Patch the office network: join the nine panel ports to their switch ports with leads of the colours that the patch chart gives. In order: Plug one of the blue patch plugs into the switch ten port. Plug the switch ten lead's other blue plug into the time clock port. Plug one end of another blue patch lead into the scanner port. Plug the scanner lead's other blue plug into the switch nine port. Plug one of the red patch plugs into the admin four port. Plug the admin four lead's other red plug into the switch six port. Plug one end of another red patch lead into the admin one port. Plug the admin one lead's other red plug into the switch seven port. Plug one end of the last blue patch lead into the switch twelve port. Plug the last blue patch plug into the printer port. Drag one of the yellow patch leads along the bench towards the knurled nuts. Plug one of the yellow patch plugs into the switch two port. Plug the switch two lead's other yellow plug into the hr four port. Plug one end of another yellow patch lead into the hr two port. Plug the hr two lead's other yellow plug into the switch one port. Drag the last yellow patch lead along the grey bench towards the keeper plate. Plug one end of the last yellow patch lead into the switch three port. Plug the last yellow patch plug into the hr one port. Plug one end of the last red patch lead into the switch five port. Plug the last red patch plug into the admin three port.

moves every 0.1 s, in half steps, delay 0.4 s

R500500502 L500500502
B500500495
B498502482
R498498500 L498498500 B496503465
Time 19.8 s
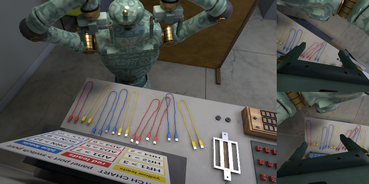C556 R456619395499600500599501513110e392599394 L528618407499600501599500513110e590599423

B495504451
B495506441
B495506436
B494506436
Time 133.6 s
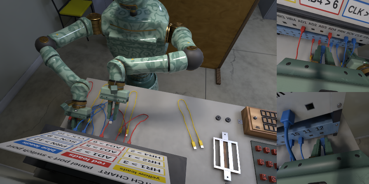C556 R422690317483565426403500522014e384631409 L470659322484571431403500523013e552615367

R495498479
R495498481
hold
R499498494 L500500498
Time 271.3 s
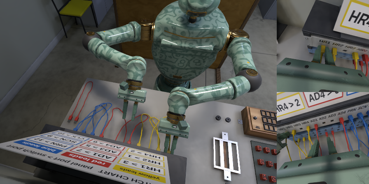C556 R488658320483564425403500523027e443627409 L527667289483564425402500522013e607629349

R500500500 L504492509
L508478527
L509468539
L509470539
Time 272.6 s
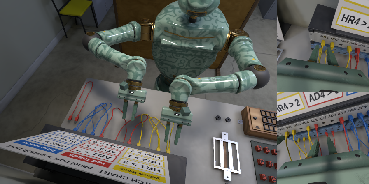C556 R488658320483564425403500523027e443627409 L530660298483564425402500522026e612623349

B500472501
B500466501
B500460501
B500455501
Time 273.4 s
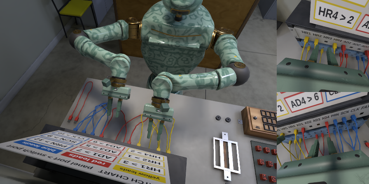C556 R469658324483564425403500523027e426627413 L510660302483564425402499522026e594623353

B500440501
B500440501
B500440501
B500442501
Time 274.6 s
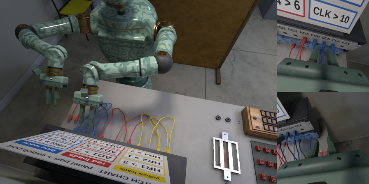C556 R399658339484564425402500521027e354627427 L440660318484564425402500520026e524623370

B500488500
hold
hold
hold
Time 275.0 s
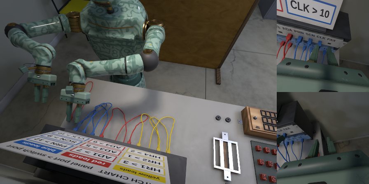C556 R386658342484564425402500521027e340627430 L427660320484564425402500520026e510623373

hold
hold
R489502527508500498500 L492500530506500499500
R475506554518500496500 L483502563510500498500
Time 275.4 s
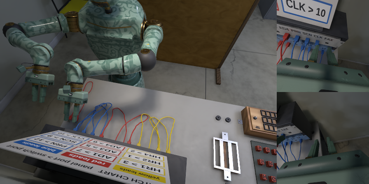C556 R385658342484564425402500521027e337627431 L426660321484564425402500520026e507623374

R464508573525500495500 L473502587513500495500
R460510580527500494500 L471506596515500495500
R468508570523500495500 L471516596516500497500
R477506554520500496500 L473530594512500498500
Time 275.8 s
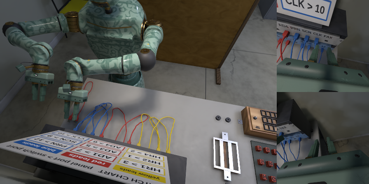C556 R383658346484567428402500521027e336627432 L425660325484566427402500520026e506623374

R488504529512500498500 L477554574504500499500
L482576551496500501500
L491592524490502502500
R500498500 L497594505486502503500
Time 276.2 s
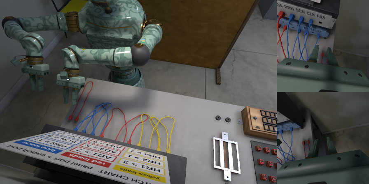C556 R375660361487580441402500521027e330626443 L419662345486574434402500521026e500619376

L500580498486500503500
L500560498488500502500
L500538500492500502500
L502520500496500501500
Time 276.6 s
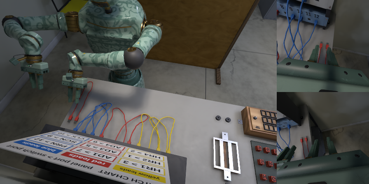C556 R374661363488582444402500522027e329626446 L415680354485570431402500521026e494624377

L502506500
hold
hold
hold
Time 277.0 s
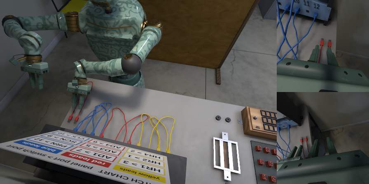C556 R374661364488582444402500522027e329626446 L415692354484565425402500521026e491633377

L498514482500498500500
L495528464500494500500
L495530464
L494522473
L495518477
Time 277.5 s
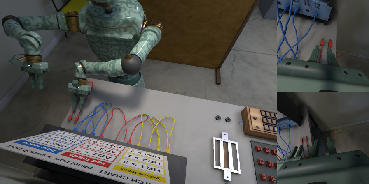C556 R374661364488582444402500522027e329626446 L415692353484564425402500521026e491633377

L496518480
L497514486
L498510492
L499508496
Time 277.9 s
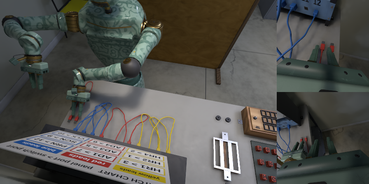C556 R374661364488582444402500522027e329626446 L414699346486565425402500518026e490638377

L502506498
L502506498
hold
L502506498500500500473
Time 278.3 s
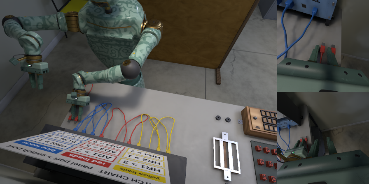C556 R374661364488582444402500522027e329626446 L413702343486564425402500518026e490641377

hold
R500500500
hold
L502502502e496492501
L505480513
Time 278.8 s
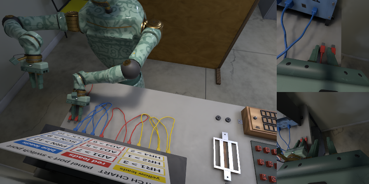C556 R374661364488582444402500522027e329626446 L413702343485564424402499519020e490642377

L506450527
L507422533
L507410535
L505406536
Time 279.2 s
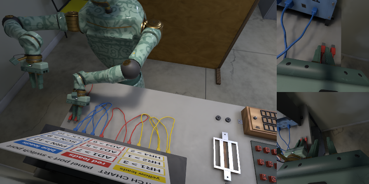C556 R374661364488582444402500522027e329626446 L413702343485564424402500519013e489641377

L507406533
L513406534502498500500
R506498501 L525412532504498499500
R529498494 L552434526510500498500
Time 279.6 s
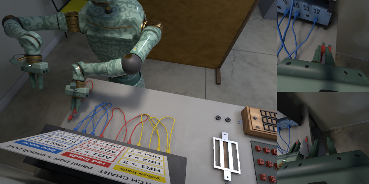C556 R374661364488582444402500522027e329626446 L415687349485564425402500519013e492631377

R559500488498502502500 L577460518514502497500
R582500483496500503500 L594482511518502496500
R594500480496500501500 L600494508519502494500
R595510478494500501500e556474427 L600498508519502494500
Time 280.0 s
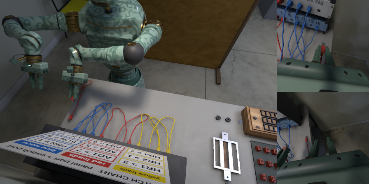C556 R374661364488582444402500522027e330626446 L418668356486565426402500519013e495617378

R590524479490500502500 L596498508520502496500
R572548481486500503500 L579498508516500497500
R550572485484500501500 L556500504511500496500
R524588489482500502500 L529498502
